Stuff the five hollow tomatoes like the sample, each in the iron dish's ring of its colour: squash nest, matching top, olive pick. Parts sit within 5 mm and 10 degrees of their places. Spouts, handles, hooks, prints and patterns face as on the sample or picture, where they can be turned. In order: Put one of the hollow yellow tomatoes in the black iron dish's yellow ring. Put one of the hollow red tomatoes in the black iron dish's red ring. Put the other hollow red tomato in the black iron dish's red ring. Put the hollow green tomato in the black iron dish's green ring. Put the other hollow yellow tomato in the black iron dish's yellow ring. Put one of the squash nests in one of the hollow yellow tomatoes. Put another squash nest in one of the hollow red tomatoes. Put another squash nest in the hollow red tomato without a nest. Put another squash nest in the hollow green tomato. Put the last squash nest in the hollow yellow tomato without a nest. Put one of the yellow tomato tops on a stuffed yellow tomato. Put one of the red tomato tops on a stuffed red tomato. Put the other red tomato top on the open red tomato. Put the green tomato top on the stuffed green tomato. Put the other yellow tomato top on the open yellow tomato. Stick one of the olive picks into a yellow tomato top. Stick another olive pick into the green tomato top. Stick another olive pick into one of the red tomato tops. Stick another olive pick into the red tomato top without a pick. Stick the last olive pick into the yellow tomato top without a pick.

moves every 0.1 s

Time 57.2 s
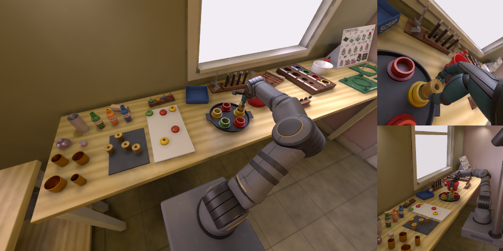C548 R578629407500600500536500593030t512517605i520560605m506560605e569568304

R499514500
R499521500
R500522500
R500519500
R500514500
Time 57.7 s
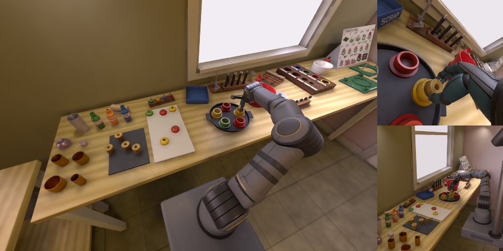C548 R578636407500600500536500593030t512517605i520560605m506560605e569570305

R499509500
Rt502509498i499496499m499497499
Rt501503500i500499500m500499500
Rt500499500i500501500m500501500
Rt499498500i500501500
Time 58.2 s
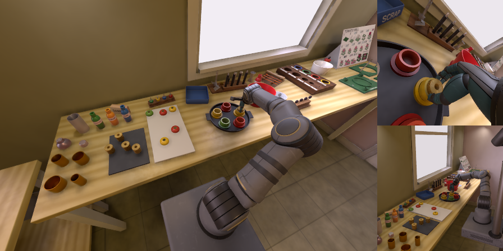C548 R578638407500600500536500593033t513515605i520561605m506561605e570570306

Rt499498500i500502500m500502500
Rt500498500i500502500m500503500
Rt500497500i500503500m500504500
hold
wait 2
R500499501t500498500i500503500m500502500
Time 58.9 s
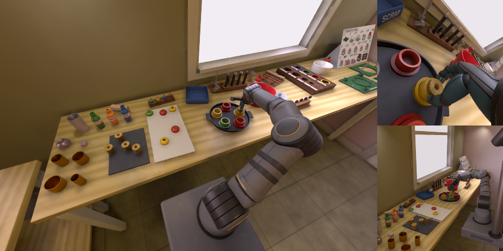C548 R578638407500600500536500593041t512512605i520565605m506565605e570570306

R500496501t500496500i500505500m500505500
R499491500
R494484498500499500500i500503500
R485479496500498500500
R469478492500495500500
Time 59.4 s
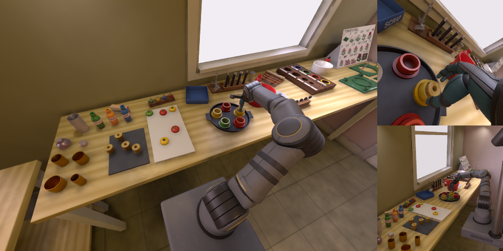C548 R576633406500600500535500594049t512508605i520570605m506570605e569569305

R453480488500492500500
R439486483499490500500
R432491480499489501500
R429496478499488500500
R427498477500487500500
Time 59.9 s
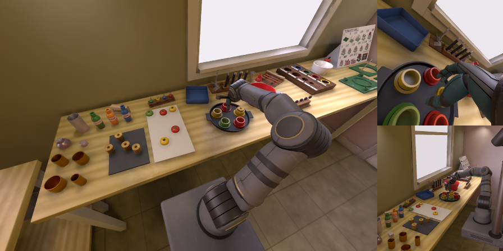C548 R552628400500600500522500598049t512508605i520570605m506570605e563560300

R427499475500487500500
R427500474500488501500
R428500473499488501500
R428501473499488501500
R429501471499487500500
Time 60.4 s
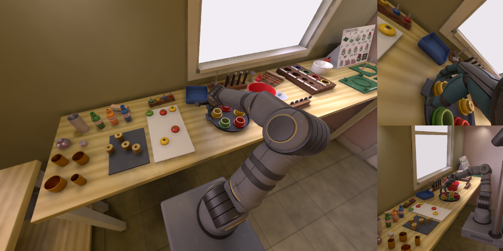C548 R525628389500600500506500600049t512508605i520570605m506570605e554553295

R430500470500487500500e479489493
R430500469500487500500
R431500468500488500500
R431500467499488501500
R432500467499488501500
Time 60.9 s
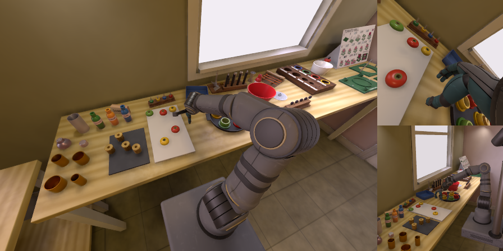C548 R498628377500600500489500599049t512508605i520570605m506570605e545549292

R432500466499487501500
R433500465500487500500e478495499
R433500463500488500500e477496500
R434500462500488500500
R434500461500488500500
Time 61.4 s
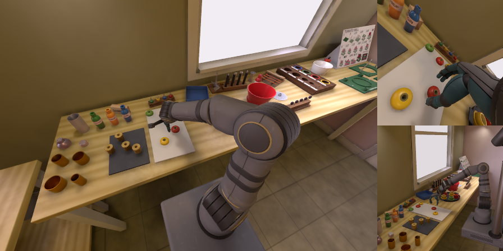C548 R475628364500600500475500597049t512508605i520570605m506570605e536547292

R435500461500487500500
R435500460499487501500
R437500459499488501500
R440503460499488501500
R445505463500489500500
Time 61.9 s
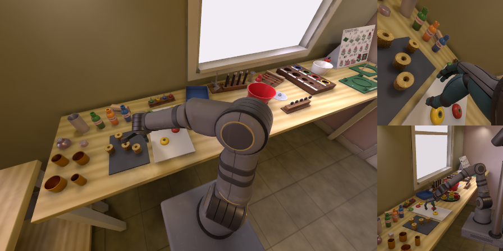C548 R451628349500600500460500591049t512508605i520570605m506570605e527547295

R457509470500491500500
R469511478500494500500
R482509487
hold
hold
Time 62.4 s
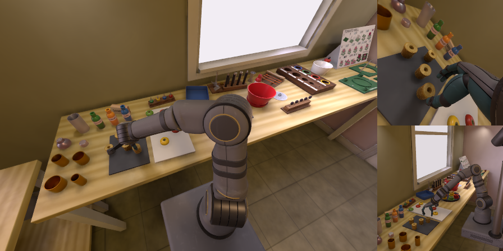C548 R438632340500600500452500588049t512508605i520570605m506570605e522550301

hold
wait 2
R502505500
R502511500e501504509
R502517501e500508515
R501519501e499509517
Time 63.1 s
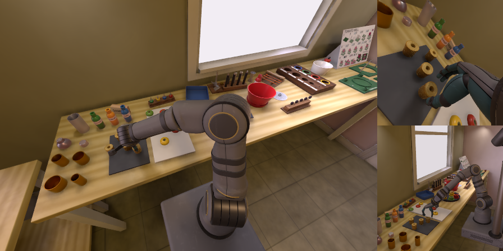C548 R439634340500600500452500588049t512508605i520570605m506570605e521551303

R501516501e499508515
R500513500t500503500i500497500m500497500e499507512
Rt500508500i500492500m500491500e500505509
R501505501t500512500i500488500m500488500
Rt500511500i500488500m500488500
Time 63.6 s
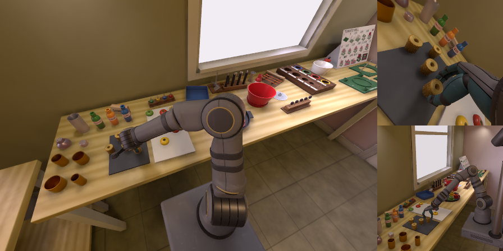C548 R438639340500600500452500588035t512515605i520563605m506562606e521553308

R501501501t500509500i500494500m500494500
Rt501503499i499499499m499499499
Rt501508498i499498499m499498498
R501497501t501512497i499496499m499495498
R501492501
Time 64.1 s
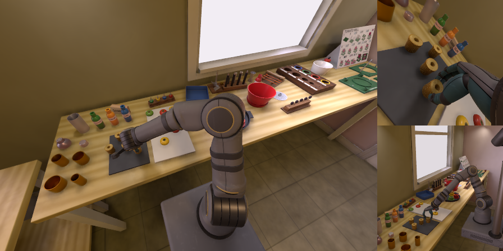C548 R439639340500600500452500588031t513517605i520560605m505561605e521553308

R504482504t501512498i499494499m500493498
R509475508500502500500
R522470519500505500500
R536470529500508500500
R549475538500510500500
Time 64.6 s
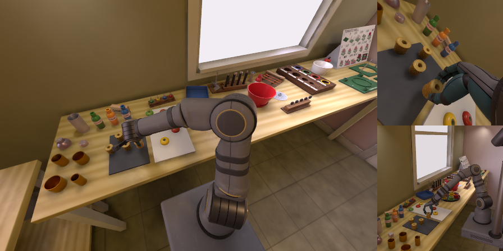C548 R444631344500600500456500590031t513517605i520560605m505560605e527550303

R557481542500512500500
R562487543500513500500
R565492543500513500500e530499489
R567495542500513500500t500512498e531502492
R569497540500513500500e531504494
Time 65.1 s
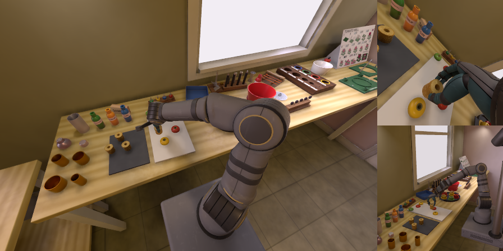C548 R466626361500600500471500596031t513517605i520560605m505560605e538549297

R570498537500514500500e530505493
R571499535500514500500e528505492
R572500532500514499500e527505492
R574500530500514499500e526506491
R575500527500514499500e525506490
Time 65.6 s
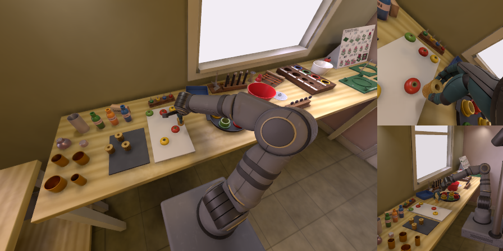C548 R493625374500600500488500599031t512517605i520560605m505560605e549551295

R575500525500513500500e524507489
R576500522500513500500t499512498e523507489
R576500519500513500500e522508489
R577500516500514499500e521508489
R578500514500514499500
